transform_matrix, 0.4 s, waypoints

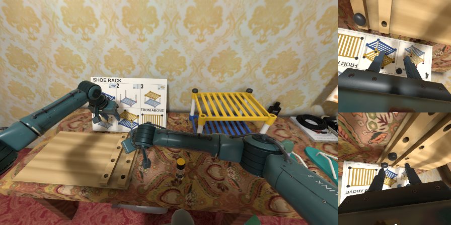R 491 189 101, 47 44 -76, -68 73 0, 52. L 622 331 128, 37 -2 -93, 4 100 0, 52. Base. Camera 116 7 562, 80 6 -60, 8 -100 0
right matrix: -0.559 -0.683 0.469 0.491 -0.521 0.730 0.442 0.189 -0.645 0.003 -0.764 0.101; gripper: 0.052
left matrix: -0.928 0.035 0.370 0.622 0.032 0.999 -0.016 0.331 -0.371 -0.003 -0.929 0.128; gripper: 0.052
base: 0.000 0.000 0.000

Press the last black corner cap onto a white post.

right matrix: -0.560 -0.684 0.469 0.521 -0.515 0.730 0.450 0.210 -0.649 0.010 -0.760 0.043
left matrix: -0.928 0.035 0.371 0.622 0.031 0.999 -0.017 0.330 -0.372 -0.004 -0.928 0.128
